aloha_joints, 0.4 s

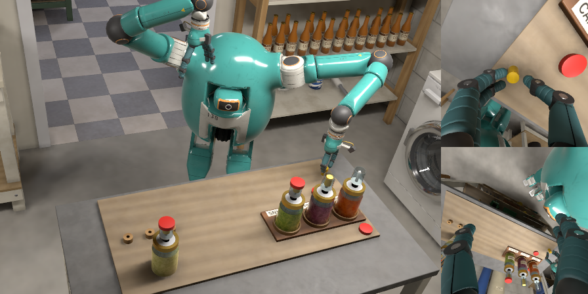R joints 130 60 -53 106 136 -115 -56, 284 -114 396, 0 0 -100, -85 53 0, 126, tips 0 -75 146, 12 74 147, -12 74 147. L joints 98 116 -97 134 -84 71 12, 293 408 56, 0 0 -100, 91 -41 -1, 27, tips 0 23 145, 12 -20 147, -12 -22 147. Torso joints 462. Base. Camera 1769 36 1259, -78 -2 -63, -11 99 10
[1.716, 2.032, -1.699, 2.332, -1.467, 1.240, 0.202, 0.21, 0.000, 0.023, 0.145, 0.012, -0.020, 0.147, -0.012, -0.022, 0.147, 2.276, 1.054, -0.918, 1.853, 2.367, -2.006, -0.971, 1.00, 0.000, -0.075, 0.146, 0.012, 0.074, 0.147, -0.012, 0.074, 0.147, 0.462, 0.000, 0.000, 0.000]

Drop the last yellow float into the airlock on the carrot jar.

[1.693, 2.018, -1.713, 2.332, -1.493, 1.208, 0.213, 0.09, 0.000, 0.015, 0.145, 0.012, -0.010, 0.147, -0.012, -0.014, 0.147, 2.276, 1.054, -0.918, 1.853, 2.367, -2.006, -0.971, 1.00, 0.000, -0.075, 0.146, 0.012, 0.074, 0.147, -0.012, 0.074, 0.147, 0.462, 0.000, 0.000, 0.000]
